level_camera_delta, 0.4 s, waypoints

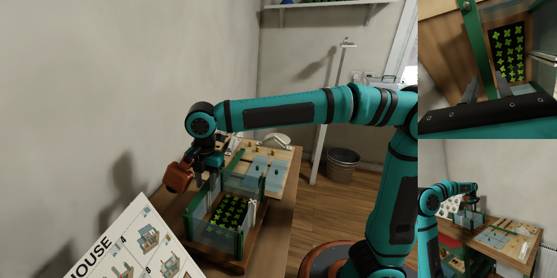R -29 477 585, 0 100 -1, 90 -1 -43, 36. Camera 620, -2 47 88, 100 4 0

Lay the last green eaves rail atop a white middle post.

R517453542500500500500
